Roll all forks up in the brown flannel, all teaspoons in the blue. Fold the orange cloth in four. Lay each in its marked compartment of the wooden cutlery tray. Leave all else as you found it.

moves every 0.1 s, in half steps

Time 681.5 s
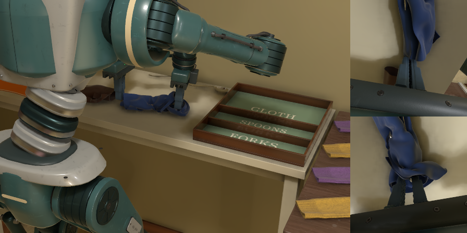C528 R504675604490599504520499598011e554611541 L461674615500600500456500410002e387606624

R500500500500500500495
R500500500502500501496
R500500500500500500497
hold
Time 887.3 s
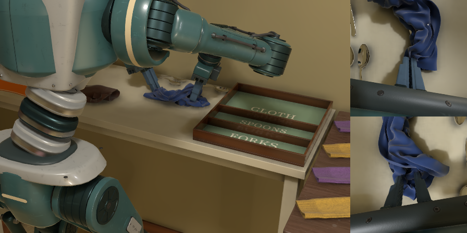C528 R516673616474596513530496595022e556609538 L488676634542588478431515429002e395614620

R497506503495500487500
R495504502e497492514
R490504503
R487502505
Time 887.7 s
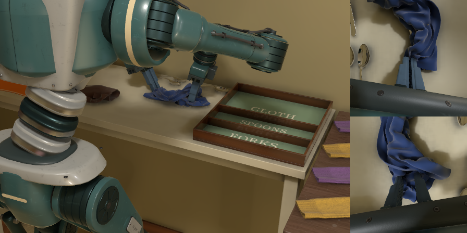C528 R514674617478597511530496595022e554608542 L488676634542588478431515429002e395614620

R482502506
R482502508
R484502507
R488502504
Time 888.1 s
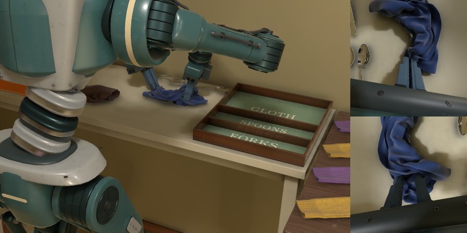C528 R511674618478597511530496595022e553609544 L488676634542588478431515429002e395614620

hold
hold
hold
hold
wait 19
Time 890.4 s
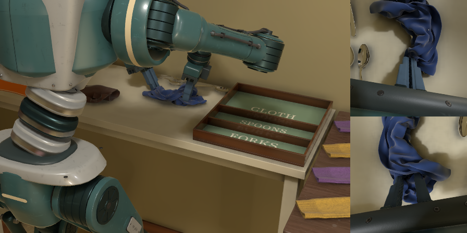C528 R510674618478597511530496595022e553609544 L488676634542588478431515429002e395614620

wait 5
R503500499
R508502497500500500503
R514502493
R519502491
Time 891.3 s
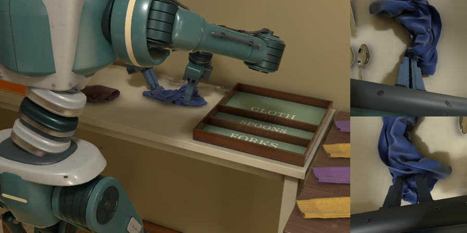C528 R512674617478597511530496595025e553609543 L488676634542588478431515429002e395614620

R519502491
R517502490500500500503
R518504488
R519506486498502499500
